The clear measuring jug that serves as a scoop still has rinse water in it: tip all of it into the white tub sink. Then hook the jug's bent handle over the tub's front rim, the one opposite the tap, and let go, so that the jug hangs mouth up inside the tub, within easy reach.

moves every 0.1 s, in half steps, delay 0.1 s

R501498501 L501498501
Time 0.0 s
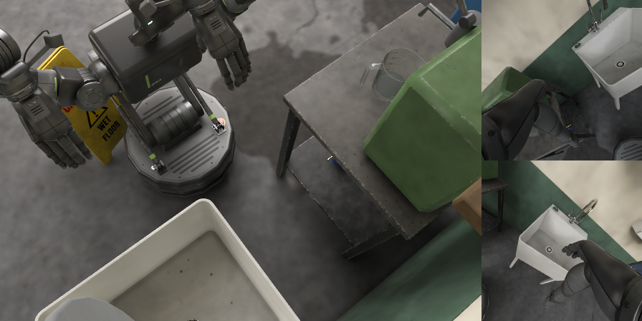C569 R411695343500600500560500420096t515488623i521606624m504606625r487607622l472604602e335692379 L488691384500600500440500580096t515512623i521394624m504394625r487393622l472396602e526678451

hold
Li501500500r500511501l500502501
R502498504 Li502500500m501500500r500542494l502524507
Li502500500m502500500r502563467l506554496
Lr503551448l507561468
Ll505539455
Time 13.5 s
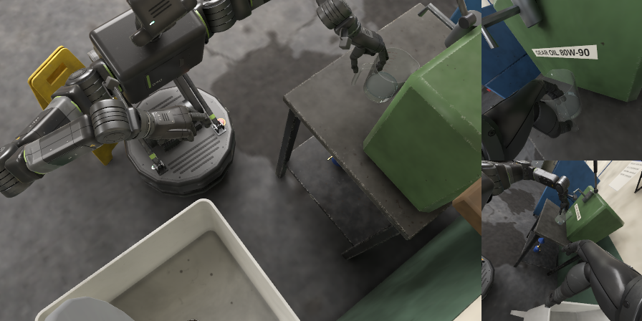C569 R466723359513599505592486537096t515488623i523606624m506606625r490540566l479539560e370712330 L589755422512596474401512499042t515482624i524426625m507426625r490458556l478459551e554740508

L395494449e518456454
L393496447
L395494446
L401498451500498500500
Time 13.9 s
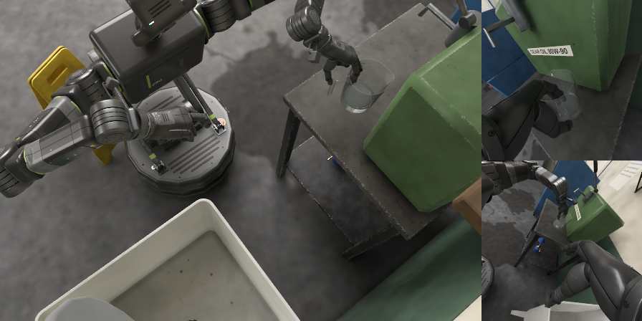C569 R466723359513599505592487537096t515488623i523606624m506606625r490540566l479539560e370712330 L569755411513596474401513498042t515483624i524426625m507426626r490458556l478459551e558730497

L415506459
L434512468
L457518479
L474522490
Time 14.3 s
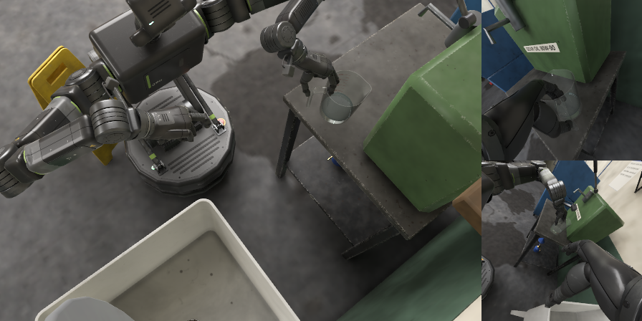C569 R466723359513599505592486537096t515488623i523606624m506606625r490540566l479539560e370712330 L555758404513596474401513497042t515483624i524426625m507426626r490458556l478459551e560725485

L489520498
L496516502
L499508501500500497500
hold
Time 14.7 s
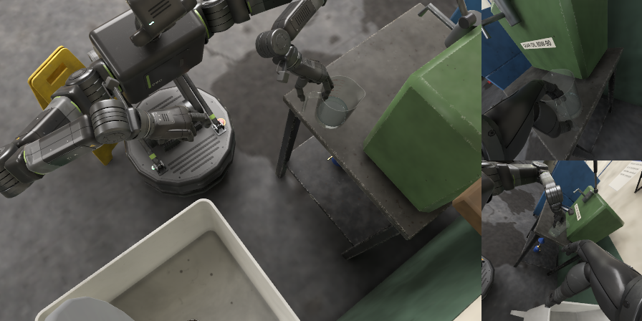C569 R466723359513599505592486537096t515488623i523606624m506606625r490540566l479539560e370712330 L554762404513596474401513497042t515483624i524426625m507426626r490458556l478459551e560726484

hold
L499498501
hold
hold
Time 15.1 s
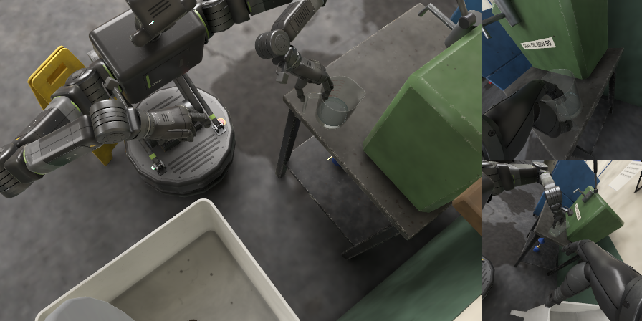C569 R466723359513599505592486537096t515488623i523606624m506606625r490540566l479539560e370712330 L554762404514596474401513497042t515483624i524426625m507426626r490458556l478459551e560726484

Ri500499500 L499498501500500500500t502472493i498515497m499514495
Rt500501501m500499500 Lt501490499i499505499m500505499
Lt500501500i500499500m500499500
Lt500501500i501499500
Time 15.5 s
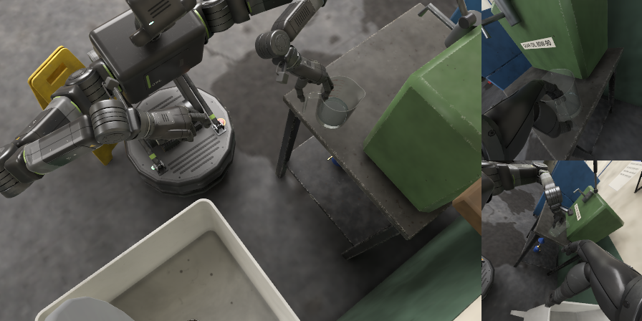C569 R466723359513599505592486537096t515489623i523604624m506606625r490540566l479539560e370712330 L554762404514596474401513497044t515484624i523425625m507425626r490458556l478459551e561726484

Rm500499500 Lt500501500i501498500m500498500
Lt500501500i500498500m500498500
Lt500505500i500494500m500494500r500501501l500501501
Lt500509500i500490500m500490500r500503503l501502503
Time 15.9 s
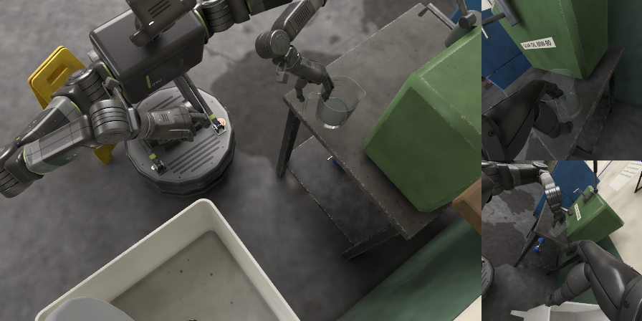C569 R466723359513599505592486537096t515489623i523604624m506605625r490540566l479539560e370712330 L554762404514596474401513497050t515487624i524422625m507422626r490458556l478459551e561726484

Lt500512500i500485500m500486500r500502506l500502505
Lt500511500i500488500m499488500
Lt500506500r500500503l500500502
Lm500497499r500500502l501500502
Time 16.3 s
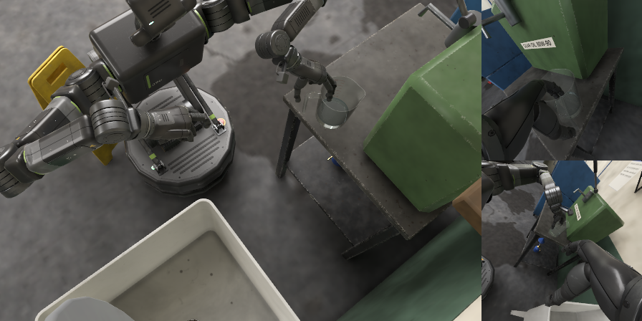C569 R466723359513599505592486537096t515489623i523604624m506605625r490540566l479539560e370712330 L554762404514596474401513497077t515499625i524407625m506407626r490460562l478461556e560726484

R500498503 Lr500500502
R507500507 Lr500500502
R520504513503502500500 Lr500500502l500500502
R540508521503506500500 L499494501r500500502
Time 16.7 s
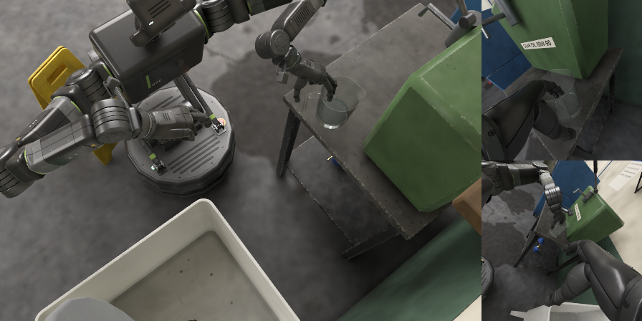C569 R467724360513599505592486536096t515489623i523604624m506605625r490540566l479539560e372712330 L554762404514596474401513497078t515500624i524407625m507407625r490460564l479461558e560726484

R561514532504508501500 L499490501
R581518542504510501500e569468502 L499478501
R597520549506512500500e582460508 L500466500
R604522553506514500500e590460512 L500452500
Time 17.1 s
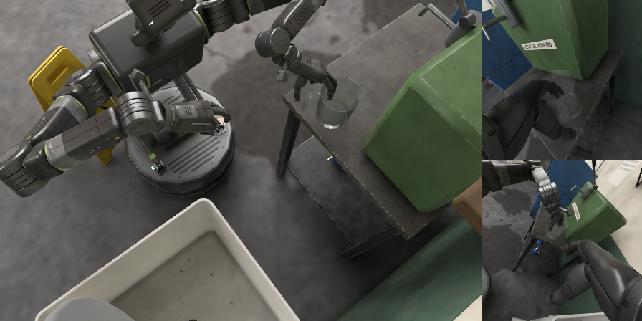C569 R482727367512599508594486530096t515489623i523605624m506605625r490540566l479539560e384706330 L554758404514596474401513497078t515500624i524407625m507407625r490460566l478461559e560724484

R607522555506514500500e600462519 L500444503500502500500
R610524555506514500500e603466525 L510438507497506500500
R612524555506514500500e607468534 L522434509494512500500
R615526558506516500500 L539430514492520500500
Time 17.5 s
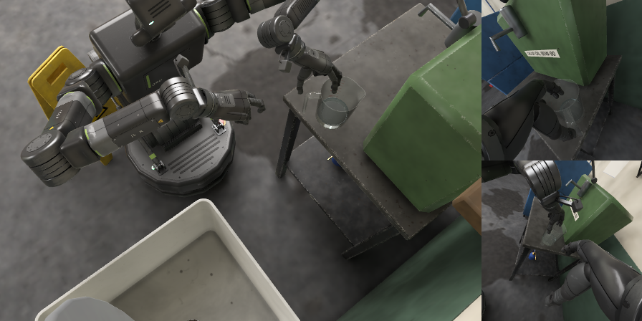C569 R504732378512599511597486520096t515489623i523605624m506605625r490540566l479539560e405699335 L556747404512595472401513500078t515500624i524407625m507407625r490460566l478461559e559722487

R617526559506516500500 L552430521489528500500
R618526561507516498500e612486555 L560432526484534499500
R620526559507516498500e613494564 L562434530483538498500
R618526558507516498500e613504569 L558438532483542498500
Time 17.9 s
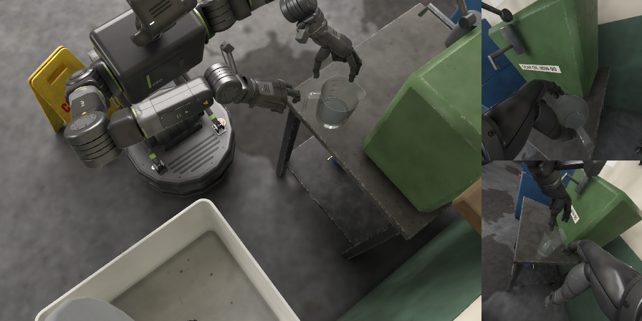C569 R528738390512598514599487510096t515489623i523605624m506605625r490540566l479539560e427696346 L568734409505592462403514521078t515500624i524407625m507407625r490460566l478461559e556730501

R615526555506516500500e614532562 L549446532484542499500
R604522550504514498500e605548554 L538452530484536499500
R586518542504512498500e585548549 L526464524486530498500
R561512529504508498500e558534540 L515476519490522499500
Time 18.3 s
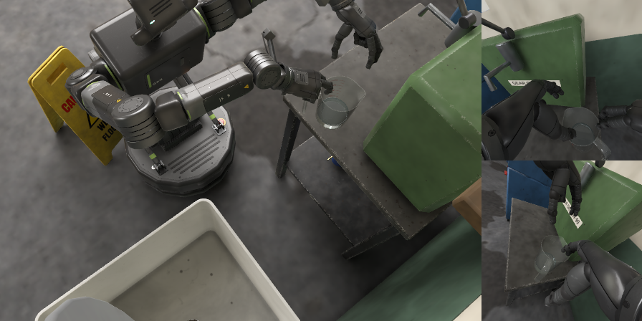C569 R549743400513598516599487500096t515489623i523605624m506605625r490540566l479539560e448703357 L576725414494588453411517543078t515500624i524407625m507407625r490460566l478461559e553736509

R536506517504506498500 L506484511493514499500
R514500508 L500490506
R503498503
hold
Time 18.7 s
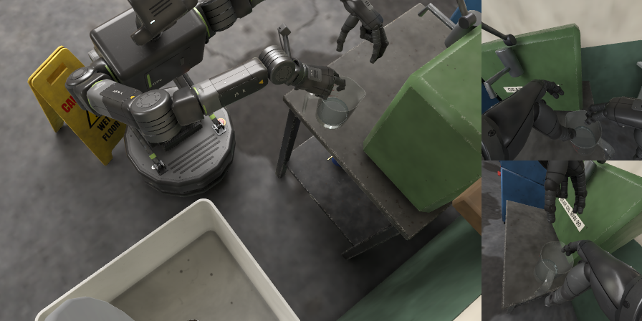C569 R554744403513598517599487497096t515489623i523605624m506605625r490540566l479539560e452706360 L577723416491586450414519548078t515500624i524407625m507407625r490460566l478461559e552738511

hold
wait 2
R496496502 L494500500
R493496502
R494496500
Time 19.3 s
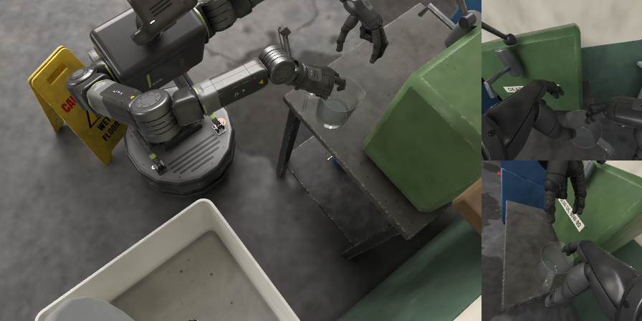C569 R554744403514598517599487497096t515489623i523605624m506605625r490540566l479539560e452706360 L577723416491586450414519548078t515500624i524407625m507407625r490460566l478461559e552738511

hold
hold
hold
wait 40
R496506502t500508501i501493501m500497500
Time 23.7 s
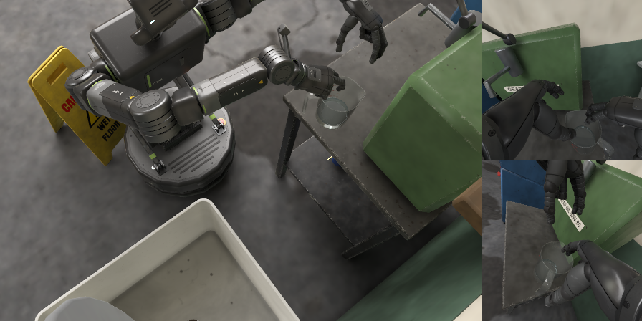C569 R554744403514598517599487497096t515489623i523605624m506605625r490540566l479539560e452706360 L577723416491586450414519548078t515500624i524407625m507407625r490460566l478461559e552738511

R496516502499500499500t500510501i501491501m500495500
R499532501497500500500t500509501m500495500e508522494
R500546500497500500500t500507500i500495500m500495500e515536490
R499556501497498500500t500507500i500495500m500495500e518544487
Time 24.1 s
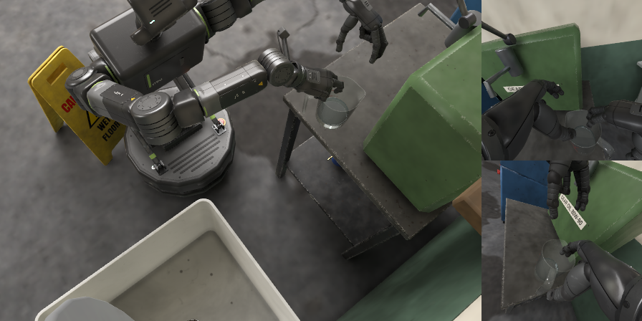C569 R554750403514598516599487498082t515500624i524595625m506599625r490540566l479539560e453709359 L577723416491586450414519548078t515500624i524407625m507407625r490460566l478461559e552738511

R499556501496498499500t500507500i500495500m500495500e514544485
R499550501t500507500i500495500m500495500e515540492
R499540501497500500500t500506500i500495500m500495500e511534494
R499524501t500505500i500495500m500495500e511530497
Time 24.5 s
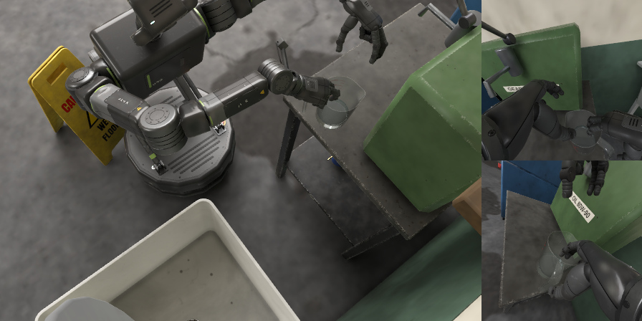C569 R555761403514598514599486499067t515508624i524588625m506593625r490540566l479539560e455717356 L577723415491586450414519548078t515500624i524407625m507407625r490460566l478461559e552738511

Rt500505500i500495500m500495500e507520498
R496502502t500505500i500495500m500495500
Ri500495500m500495500
Rt500499500i500495500m500495500
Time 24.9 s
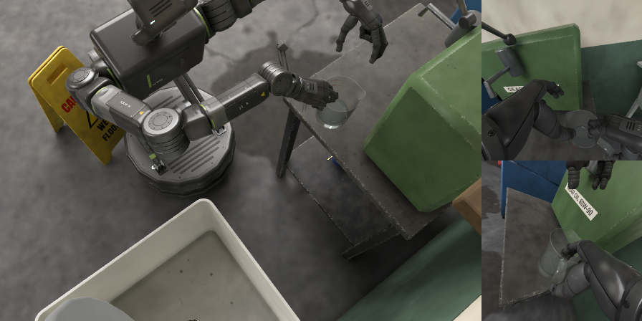C569 R555762403513598514599487499058t515512624i524583625m506587625r490540566l479539560e456719356 L577723416491586450414519548078t515500624i524407625m507407625r490460566l478461559e552738511

Ri500495500m500495500
Ri500495500m500495500
Ri500495500m500495500
Ri500495500m500495500
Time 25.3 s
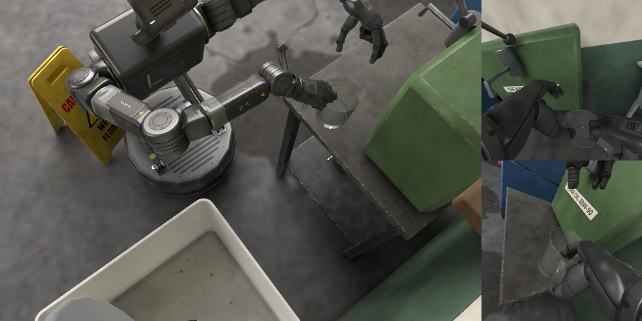C569 R555763403513598514599487499052t515511624i524576625m506580625r490540566l479539560e455719355 L577723416491586450414519548078t515500624i524407625m507407625r490460566l478461559e552738511

Ri500495500m500495500
Ri500495500m500495500
Ri499500500m500495500
Ri500501500m500495500
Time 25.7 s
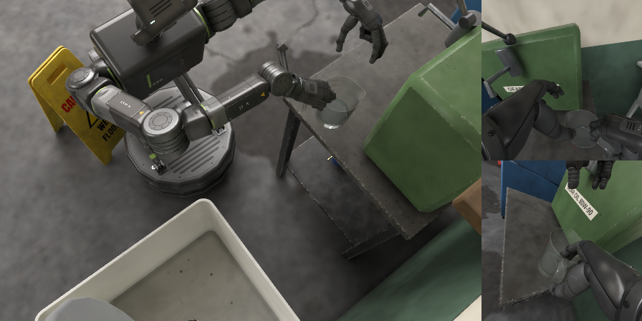C569 R555763403513598514599487499047t515511624i524572626m506574625r490540566l479539560e455719355 L577723416491586450414519548078t515500624i524407625m507407625r490460566l478461559e552738511

Ri500501500m501495500
Rt500508500i500496499m500497499
Rt501522497i499489498m500491497r500501498l500500498
Rt502535492i498483496m499486494r500500497
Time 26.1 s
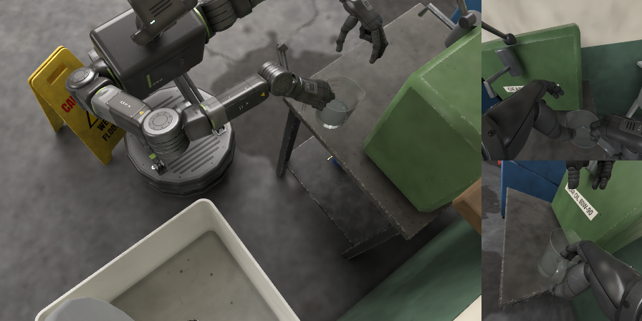C569 R555763403513598514599487499044t515513624i524571625m506572625r490540566l479539559e455719355 L577723416491586450414519548078t515500624i524407625m507407625r490460566l478461559e552738511

Rt503538490i498482495m499483493r500500497l501500497
Rt503538489i498481494m499481493r500500497
Rr500500497l501501497
Rt503535491i498482495m500483494r500500497
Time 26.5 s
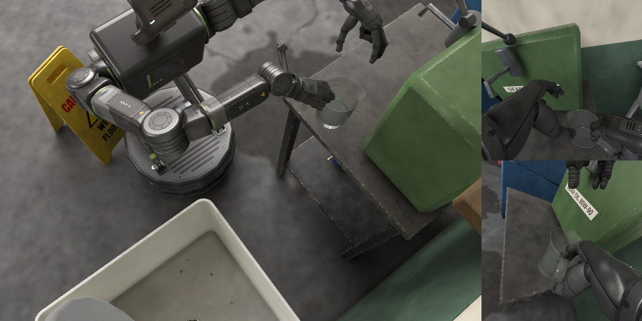C569 R555763403513598514599487499041t515515624i523571625m506572625r490540562l479539556e456719355 L577723416491586450414519548078t515500624i524407625m507407625r490460566l478461559e552738511

R497494500t502527495i499486497m500486496r500500497l500500498
R497488500r500500497l500500498
R494478497t502527494l500500498
R488464492t502530493i499485496m499486495r500501498l500501498
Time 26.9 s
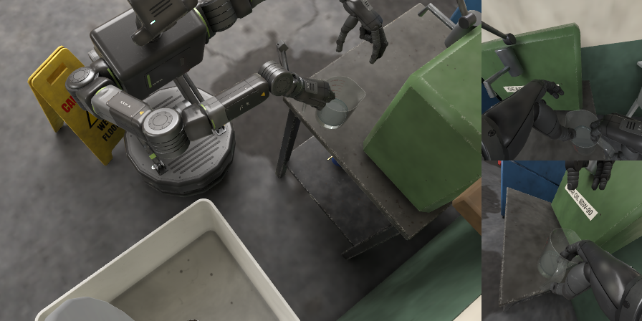C569 R555761403513598514599487499042t515514624i524571626m507572626r490540559l479540553e455718356 L577723415491586450414519548078t515500624i524407625m507407625r490460566l478461559e552738511

R474452478t502533492i498483496m499484494
R455444461500498500500t503536490i498481494m499481492r500501499l500501499
R433442440500496500500t503538489i498480494r499501499l500501499
R414442423499494501500e425484433
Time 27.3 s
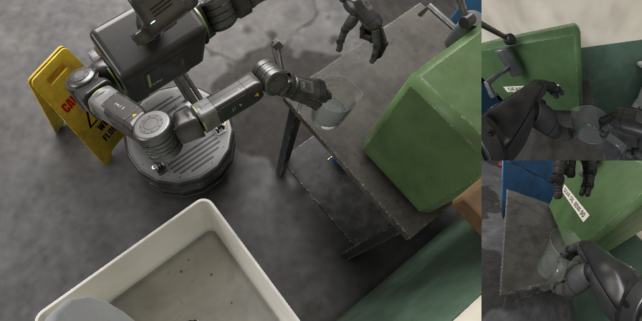C569 R547752396512598514599488500042t515514624i524571626m506572626r490541557l478541552e448715349 L577723416491586450414519548078t515500624i524407625m507407625r490460566l478461559e552738511

R403446413500494503500r499501499l500501499e414490428
R399448409500494503500e407494436
R398450408500494503500e404498441
R398448408499492504500r500502499e406504448
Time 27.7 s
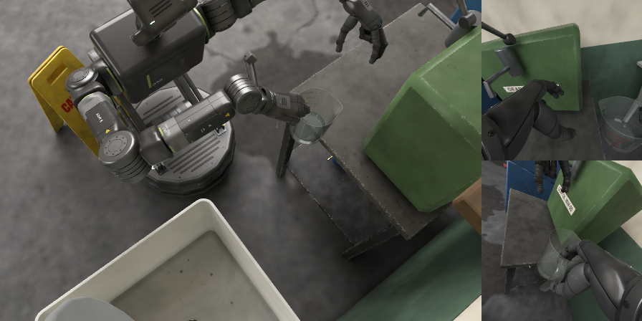C569 R530744380510599514599490503042t515515624i524571626m506572626r490542556l478542551e435714338 L577723415491586450414519548078t515500624i524407625m507407625r490460566l478461559e552738511

R396452409499492504500e408508455
R396456409499492504500e405512461
R392462408500494503500e405514467
R389472408500494503500e404520471
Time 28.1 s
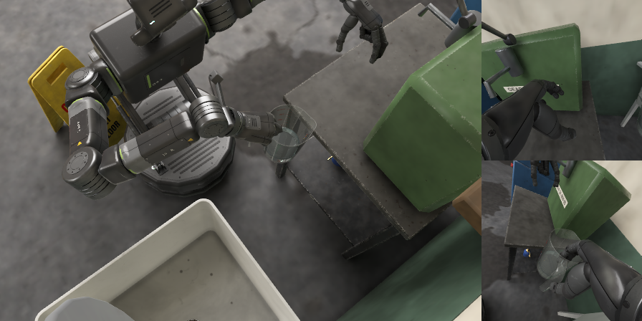C569 R508735360506599514599493509042t515515624i524571626m506572626r490543556l478542551e411715327 L577723416491586450414519548078t515500624i524407625m507407625r490460566l478461559e552738511

R385480409499492504500e404524477
R383486411500492506500e407526482
R382490412500492506500e408530488
R385494412502494504500e413530493
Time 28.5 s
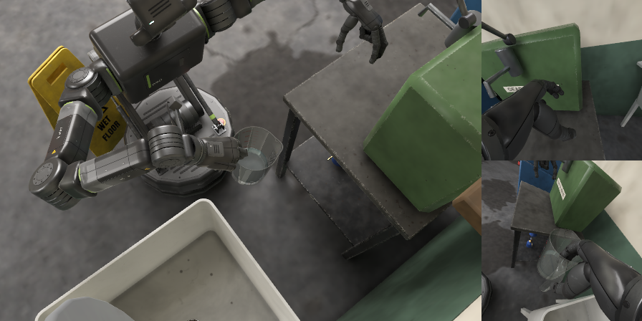C569 R485732342502599514599497513042t515515624i524571626m506572626r490543556l478542551e392720324 L577723415491586450414519548078t515500624i524407625m507407625r490460566l478461559e552738511

R383492411500494503500e416528499
R381492411499492504500e422522504
R381492411499492504500
R382494412499492504500
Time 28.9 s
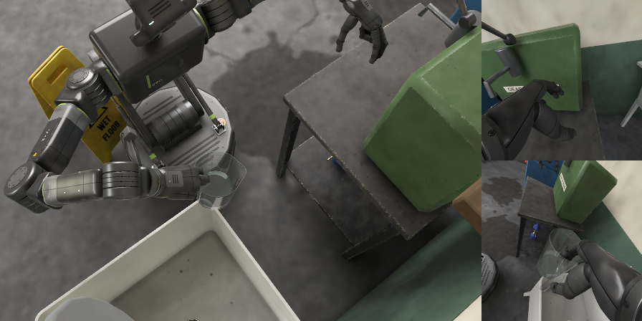C569 R462732325498599513598499518042t515515624i524571626m506572626r490543556l478542551e376725324 L577723416491586450414519548078t515500624i524407625m507407625r490460566l478461559e552738511

R385494412499494504500
R385494412500494506500e462508508
R396494415497492509500e478494506
R414494420495490514500
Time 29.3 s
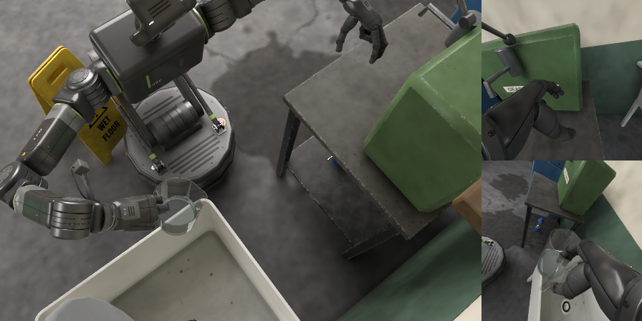C569 R440731307494599512597504522041t515515624i524571626m506572626r490543556l478542551e367727326 L577723415491586450414519548078t515500624i524407625m507407625r490460566l478461559e552738511

R438496426490486523500
R465498432486484533500e559458495
R489500438482482540500e572438502
R502498442479482546500e581422513 L500498503
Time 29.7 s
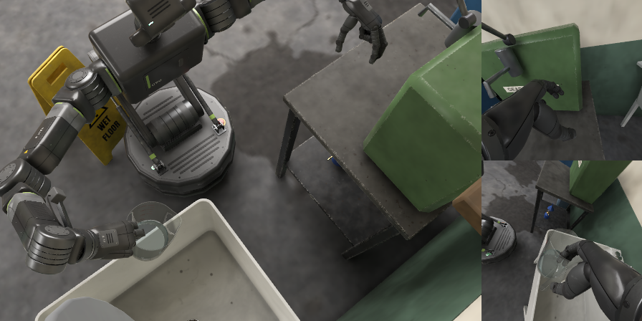C569 R431732294477597505593521530041t515515624i524571626m506572626r490543556l478542551e372724325 L577723415492587451414519548078t515500624i524407625m507407625r490460566l478461559e552738511

R505498445478480548500e587420521
R504500443476480549500e597430522
R505500445476480549500e603450522
R508500450475482548500e598470518
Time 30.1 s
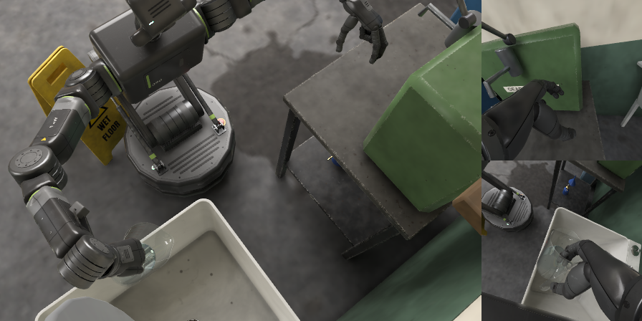C569 R430732281445582485574556536041t515515624i524571626m507572626r490543556l478542551e393707329 L577723415492586451414519548078t515500624i524407625m507407625r490460566l478461559e552738511

R513498460475482545500e586484517
R516498474473484541500
R521496486473486538500
R524496498473488535500
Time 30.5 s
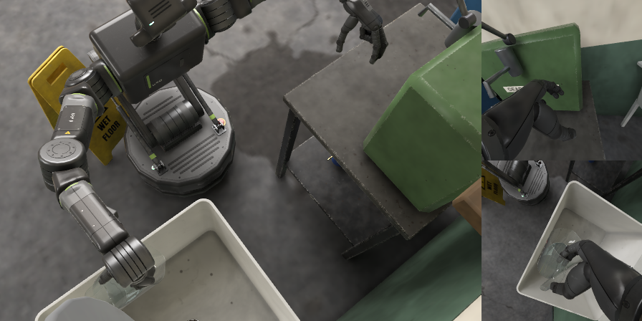C569 R432732274428560466551580532041t515515624i524571626m507572625r490543556l478542551e405705331 L577723415491586451414519548078t515500624i524407625m507407625r490460566l478461559e552738511

R526494505472490534500
R526496508471490531500
R526496508473490532500
R526496508473490532500
